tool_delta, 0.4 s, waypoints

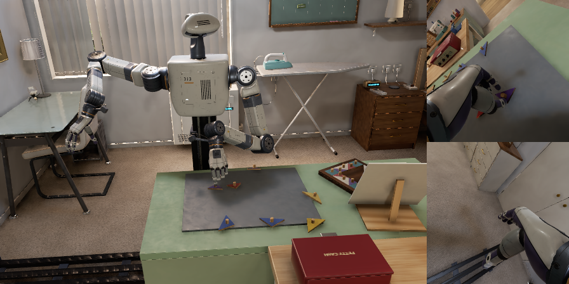R -619 663 1454, 0 100 0, -67 0 -74, 96, tips 15 -12 123, 21 106 124, 4 106 125, -13 107 122, -28 104 102. L -27 789 1317, 0 100 0, -9 0 100, 11, tips 15 -28 125, 15 -66 125, 6 -43 74, -10 -40 66, -22 -39 59. Base. Camera 1684, -2 42 91, 100 4 0

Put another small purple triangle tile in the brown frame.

R500500500 L500500512500500500491t500492500i500505500m499500500r500500501l500500499 B500500500
